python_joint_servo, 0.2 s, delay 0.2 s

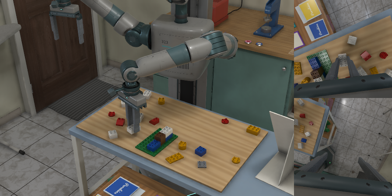R joints -5 126 31 105 -48 100 -149, 421 -432 270, 0 0 -100, 0 -100 0, 128. L joints 117 9 -118 73 -57 78 27, 681 20 49, 0 0 -100, -45 -89 0, 30. Torso joints 531. Base. Camera 1887 647 1009, -78 -36 -52, -41 91 -3
right.servo_j([-0.091, 2.200, 0.547, 1.825, -0.844, 1.753, -2.609])
right.gripper.move(0.128)
left.servo_j([2.035, 0.151, -2.056, 1.273, -1.002, 1.354, 0.475])
left.gripper.move(0.030)
torso.move(0.531)
base.move(0.000, 0.000, 0.000)

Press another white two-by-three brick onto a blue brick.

left.servo_j([2.055, 0.220, -2.066, 1.157, -0.986, 1.448, 0.438])
left.gripper.move(0.018)
